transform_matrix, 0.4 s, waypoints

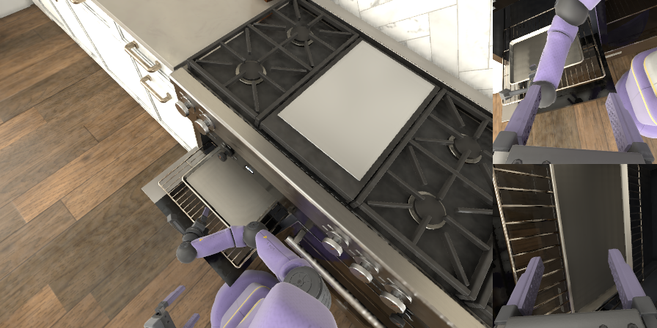R 461 -124 116, 42 -63 -65, -1 -73 69, 68. L 276 53 368, 2 -81 -59, -89 26 -38, 68. Camera 266 -74 1020, 23 -34 -91, -72 -69 7
right matrix: 0.906 -0.011 0.422 0.461 0.284 -0.726 -0.627 -0.124 0.313 0.688 -0.655 0.116; gripper: 0.068
left matrix: -0.463 -0.886 0.023 0.276 -0.534 0.258 -0.805 0.053 0.708 -0.385 -0.592 0.368; gripper: 0.068

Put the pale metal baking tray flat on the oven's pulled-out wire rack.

right matrix: 0.908 -0.010 0.420 0.461 0.288 -0.713 -0.639 -0.121 0.305 0.701 -0.645 0.122
left matrix: -0.462 -0.886 0.023 0.275 -0.534 0.258 -0.805 0.054 0.708 -0.385 -0.593 0.368
